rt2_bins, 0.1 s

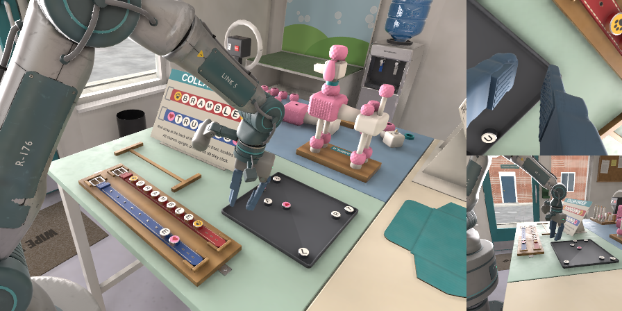R 527 -55 887, -8 14 -99, -45 88 16, 28. Base. Camera 44 -446 1370, 66 56 -50, 66 -75 4

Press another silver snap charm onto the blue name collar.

0 145 126 128 128 128 97 175 128 128 128
